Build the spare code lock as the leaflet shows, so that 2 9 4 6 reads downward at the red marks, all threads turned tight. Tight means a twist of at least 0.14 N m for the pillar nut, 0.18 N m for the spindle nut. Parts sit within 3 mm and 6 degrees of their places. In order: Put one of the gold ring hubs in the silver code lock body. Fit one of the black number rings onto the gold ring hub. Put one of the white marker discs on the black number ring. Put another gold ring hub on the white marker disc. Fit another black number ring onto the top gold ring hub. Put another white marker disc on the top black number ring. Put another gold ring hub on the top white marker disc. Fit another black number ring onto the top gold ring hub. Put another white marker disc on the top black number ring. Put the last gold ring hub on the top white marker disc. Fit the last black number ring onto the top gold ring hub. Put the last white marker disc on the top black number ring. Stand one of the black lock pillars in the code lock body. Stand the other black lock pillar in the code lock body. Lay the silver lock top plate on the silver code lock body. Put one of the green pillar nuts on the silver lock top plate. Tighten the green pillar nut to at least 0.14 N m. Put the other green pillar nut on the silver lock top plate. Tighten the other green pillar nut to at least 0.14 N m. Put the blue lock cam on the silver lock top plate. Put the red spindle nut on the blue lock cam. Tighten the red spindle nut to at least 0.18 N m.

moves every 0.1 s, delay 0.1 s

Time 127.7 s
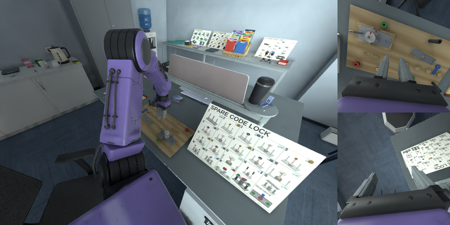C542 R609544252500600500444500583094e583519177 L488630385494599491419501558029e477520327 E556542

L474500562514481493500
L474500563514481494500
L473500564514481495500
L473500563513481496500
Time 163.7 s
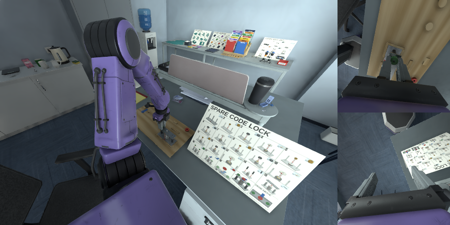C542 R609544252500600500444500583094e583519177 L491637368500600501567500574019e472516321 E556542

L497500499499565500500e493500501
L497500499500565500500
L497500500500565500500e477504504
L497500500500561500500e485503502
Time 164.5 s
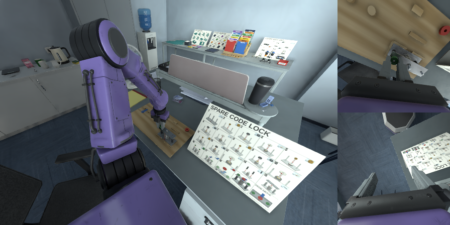C542 R609544252500600500444500583094e583519177 L489638368500600500589500455019e464517322 E556542

hold
L500500500500500500510
L500500500500501500509
hold
hold
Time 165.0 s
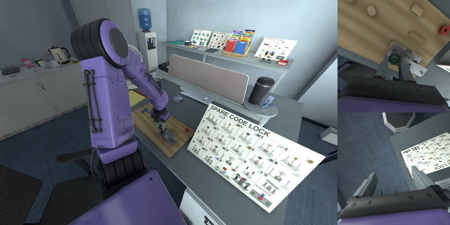C542 R609545252500600500444500583094e583519177 L489638368500600500589500455028e464517322 E556542

hold
L501500502
L502499504500496500500
L502500504500478500500
L501500502500457500500
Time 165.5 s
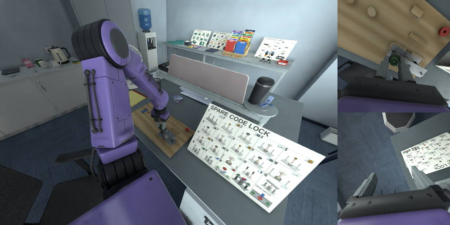C542 R609545252500600500444500583094e583519177 L489638369500600500591500457028e464517323 E556542

L501500500500443500500
L501499500500439500500e533496493
L500499500500439500500
L499500500500439500500
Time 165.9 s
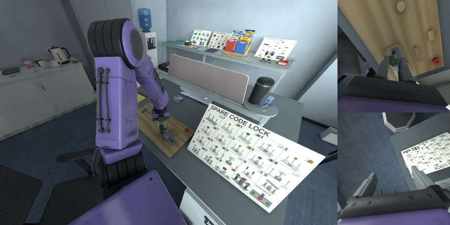C542 R609545252500600500444500583094e583519177 L490638369500600500597500526028e474516321 E556542

L500500500500439500500
L500500500499438500500e531503494
L500500500500439500500
L500500500500439500500
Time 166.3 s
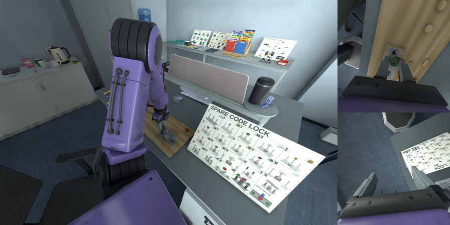C542 R609544252500600500444500583094e583519177 L490638369500600500550500587028e485516319 E556542

L500500500500439500500
L500499500500439500500e528507494
L500500500500439500500
L500500500500439500500
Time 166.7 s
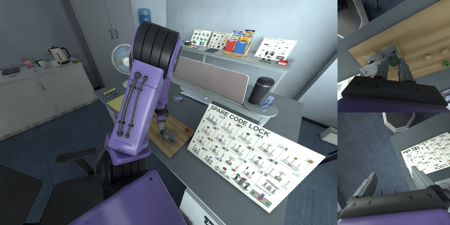C542 R609545252500600500444500583094e584519177 L490638369500600500465500594028e498518316 E556542

L500500500500438500500e525510494
L500500500500439500500
L500500500500439500500
L500500500500439499500e520511495
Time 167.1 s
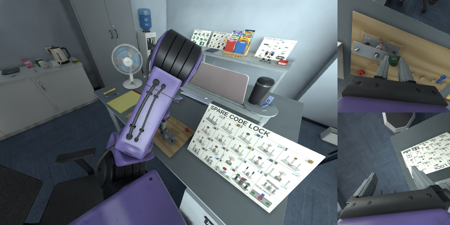C542 R609545252500600500444500583094e583519177 L490638369500600500409500542028e506522314 E556542

L500500500500438499500
L499500500500438500500
L500500500500439500500e517511496
L500500500500439500500
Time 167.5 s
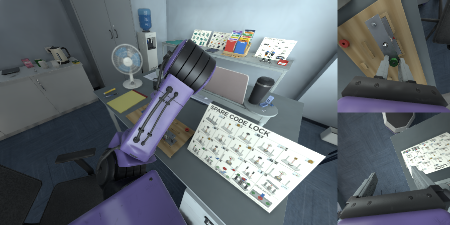C542 R609544252500600500444500583094e583519177 L490637369500600500403500474028e512525312 E556542

L500500500500439500500
L500500500500438500500e512510497
L500500500500438500500
L500500500500438500500e511510497
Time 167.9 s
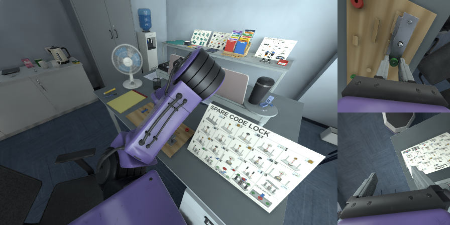C542 R609544252500600500444500583094e583519177 L490637369500600500450500413028e517528311 E556542

L500500500500439500500
L500500500500442500500e509508498
L500500500500460500500
hold
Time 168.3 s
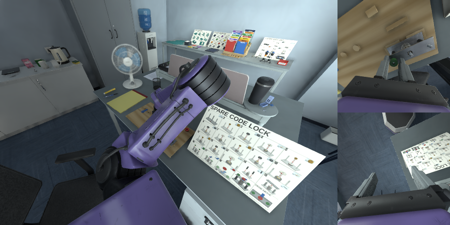C542 R609544252500600500444500583094e583519177 L490638369500600500523500403028e520532310 E556542

hold
hold
L500499500500500500472
hold
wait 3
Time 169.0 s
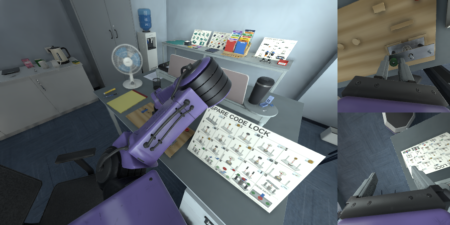C542 R609544252500600500444500583094e583519177 L490637369500600500531500405028e521532310 E556542

hold
hold
hold
L500500499500504500500
L500500499500522500500
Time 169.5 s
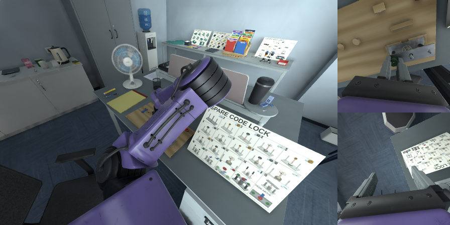C542 R609544252500600500444500583094e583519177 L490637369500600500531500405019e521532310 E556542

L500500499500542500500e495495501
L500500500500556499500
L500500500500561499500e492493503
L500500500500562500500
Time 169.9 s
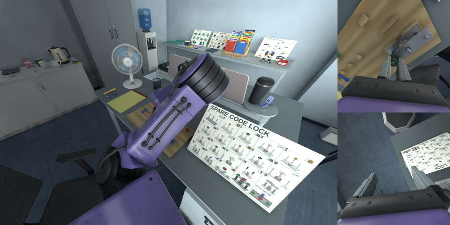C542 R609545252500600500444500583094e583519177 L490637369500600500479500402019e519531310 E556542

L500500500500562500500
L500500500500562500500e487490503
L500500500500562500500
L500500500500561500500e487491504
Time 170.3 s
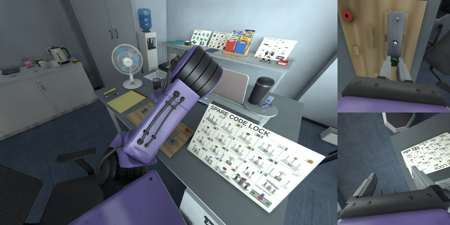C542 R609545252500600500444500583094e583519177 L490638369500600500416500446019e515527311 E556542

L500500500500561500500
L500500500500562500500e484491505
L500500500500562500500
L500500500499562500500
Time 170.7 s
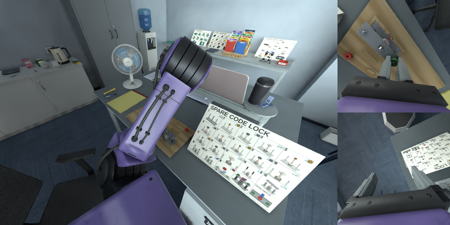C542 R609545252500600500444500583094e584519177 L490638369500600500402500521019e510524313 E556542

L500500500499561500500e479490505
L500500500500561500500
L500500500500561500500
L500500500500562500500e476491506
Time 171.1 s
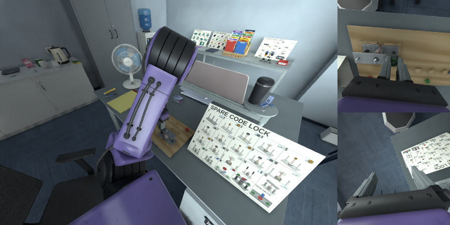C542 R609544252500600500444500583094e583519177 L489637369500600500445500584019e502520315 E556542

L501500500500562500500
L501500500500562500500
L501500500500561500500
L501500499499561499500e472495506
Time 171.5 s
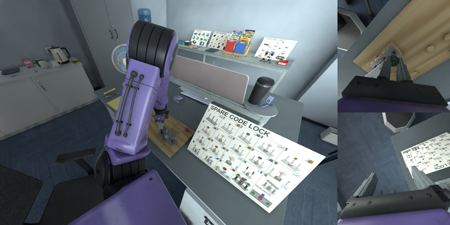C542 R609545252500600500444500583094e584519177 L490638369499600500531500595019e490516318 E556542

L500500499499561499500
L501500499499562499500
L500500499500562499500
L500500499500562499500
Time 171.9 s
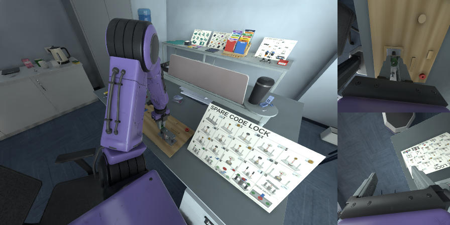C542 R609544252500600500444500583094e583519177 L489638369500600500584500554019e483515319 E556542

L500500499499561500500e470501506
L501500499499561500500
L500500499499558500500
L500500499500540499500
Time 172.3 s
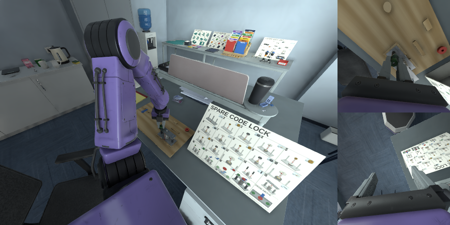C542 R609544252500600500444500583094e583519177 L490637369499600500598501479019e472516322 E556542

hold
hold
L500500500499500500500
hold
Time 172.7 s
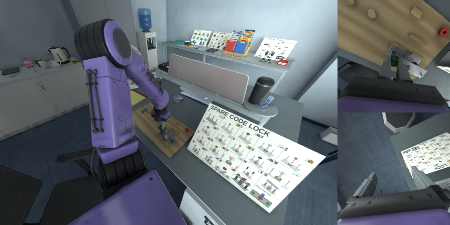C542 R609544252500600500444500583094e583519177 L490638369500600501589500455019e466517323 E556542

hold
L500500499500500499510
L500500499500500499509
hold
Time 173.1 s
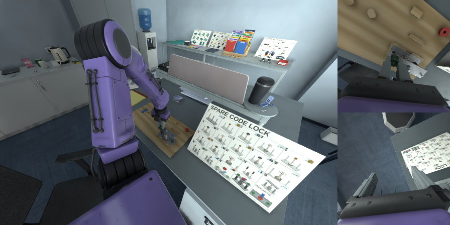C542 R609544252500600500444500583094e583519177 L490638369500600500589500455029e466517323 E556542

L500499500
L500499500500496500500
L500500500500478500500e516497498
L500500500500457500500
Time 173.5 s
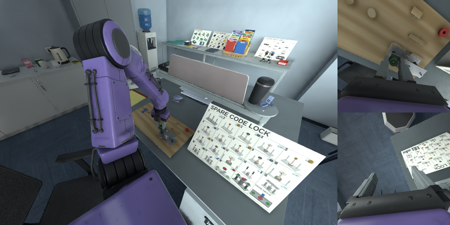C542 R609544252500600500444500583094e583519177 L490637369500600500591500458028e465517323 E556542

L500500500500443501500
L500500500500439500500
L500500500500439500500
L500500500500439500500e530501493
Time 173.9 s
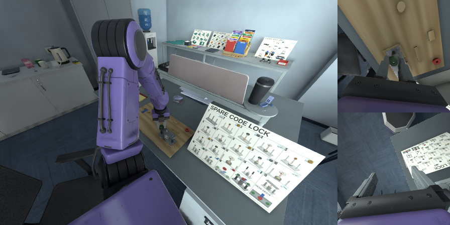C542 R609545252500600500444500583094e583519177 L489638369500600500597500526028e475515321 E556542

L500500500500439500500
L500500500500439500500
L500499500500439500500e530504494
L500500500499439500500
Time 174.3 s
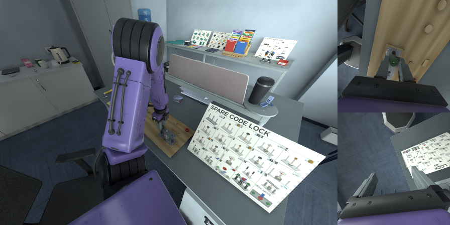C542 R609544252500600500444500583094e583519177 L489638369500600500550500587028e486516318 E556542

L500500500500439500500
L500500500500439500500e527508494
L500500500500439500500
L500500500500439500500
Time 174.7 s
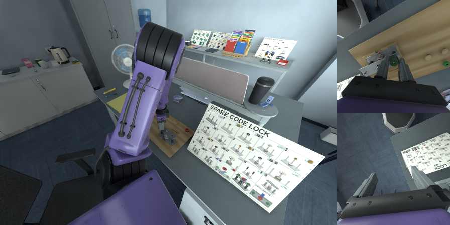C542 R609545252500600500444500583094e583519177 L490638369500600500474500597028e496518316 E556542

L500500500500438500500e524510494
L500500500500438500500
L500500500500439500500e523511494
L500500500500439500500
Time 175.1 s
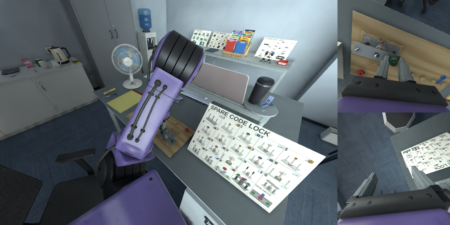C542 R609544252500600500444500583094e583519177 L490638369500600500409500541028e507522313 E556542

L500499500500439500500
L500500500500438499500e517511496
L500500500500438499500
L499500500500438500500
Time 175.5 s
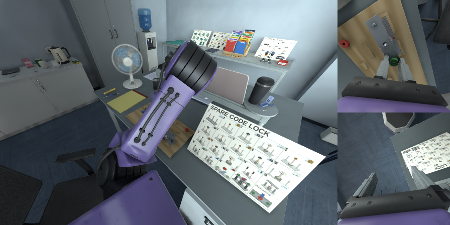C542 R609544252500600500444500583094e583519177 L490638369500600500406500465028e514527312 E556542

L500500500500439500500e513509496
L500500500500439500500
L500500500500439500500
L500500500500438500500e510509497
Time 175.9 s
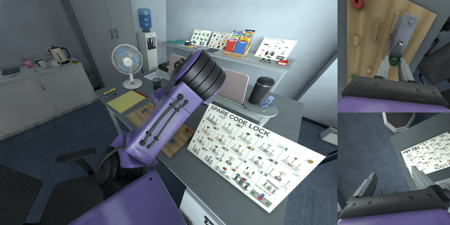C542 R609544252500600500444500583094e583519177 L490638369500600500450500414028e517529311 E556542

L500500500500438500500
L500500500500442500500
L500500500500460500500
Le504504499
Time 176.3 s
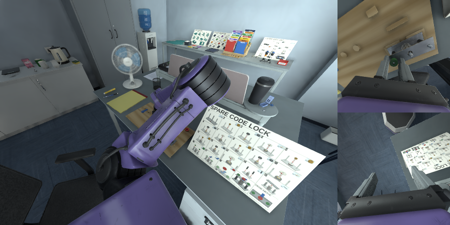C542 R609544252500600500444500583094e583519177 L490637369500600500523500403028e520532310 E556542

hold
hold
L500500500
L500500500500500500472
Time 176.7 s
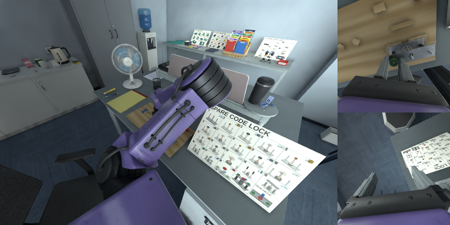C542 R609544252500600500444500583094e583519177 L490637369500600500531500405028e521533310 E556542

hold
hold
hold
L500500500500504500500
L500500500500522500500
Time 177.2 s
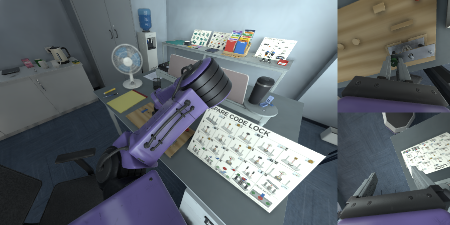C542 R609544252500600500444500583094e583519177 L490637369500600500531500405019e521533310 E556542

L500500500500543500500e495495502
L500500500500557500500
L500500500500561500500e493493502
L500500500500561500500
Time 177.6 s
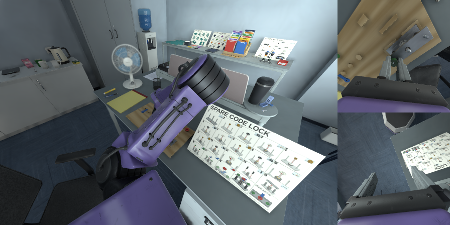C542 R609544252500600500444500583094e583519177 L490638369500600500469500405019e519530311 E556542

L500500500500561500500e490492503
L500500500500562500500
L500500500500562500500e488491503
L500500500500562500500
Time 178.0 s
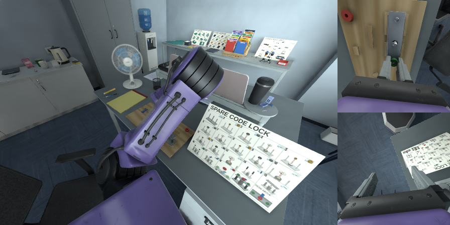C542 R609545252500600500444500583094e583519177 L490638369500600500416500446019e516528311 E556542

L500500500500562500500e486491504
L500500500500562500500
L500500500499561500500
L500500500499561500500e481490505
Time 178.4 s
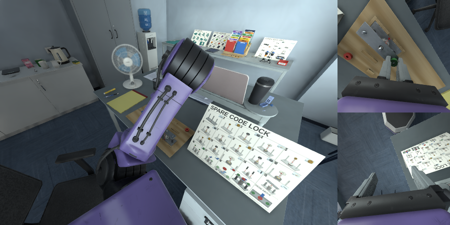C542 R609545252500600500444500583094e583519177 L490638369500600500402500521019e511524313 E556542

L500500500500561500500
L500500500500562499500e479491505
L501500500500562500500
L501500500500562500500
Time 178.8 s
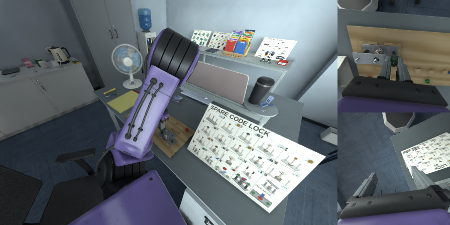C542 R609544252500600500444500583094e583519177 L489638369500600500446500584019e503520315 E556542

L501500500500561500500
L501500500499561499500
L500500500499562499500e472493507
L501500500499562499500
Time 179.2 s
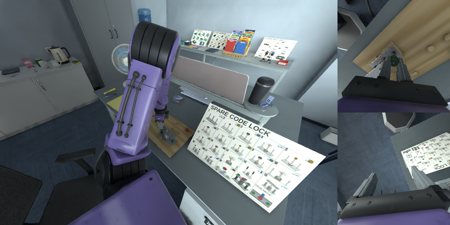C542 R609544252500600500444500583094e583519177 L490638370500600500521500598019e494517317 E556542

L500500499500562500500
L501500499500561500500
L500500499500561499500
L500500499499561499500e470499507
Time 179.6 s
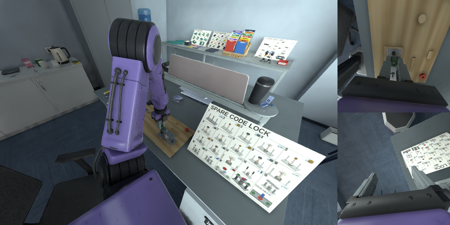C542 R609544252500600500444500583094e583519177 L490638369499600500584500554019e484516319 E556542

L500500499499562499500
L500500499499562500500
L500500499500558500500
L500499499500539500500
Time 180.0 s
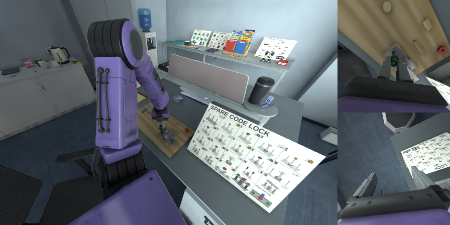C542 R609544252500600500444500583094e583519177 L490638369500600500598501479019e473516321 E556542

L500499499499519499500
hold
hold
L500499500500499500500
